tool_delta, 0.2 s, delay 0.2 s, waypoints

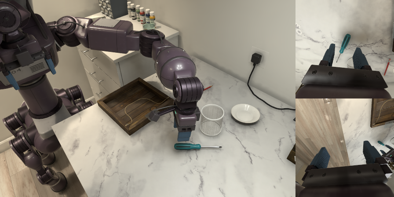R -363 334 519, 0 100 0, 81 0 59, 94. L 54 585 488, -11 99 -5, -10 3 99, 52. Camera 694, -7 66 75, 99 10 0

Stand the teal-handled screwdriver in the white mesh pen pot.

R500500500 L488506530495487520500
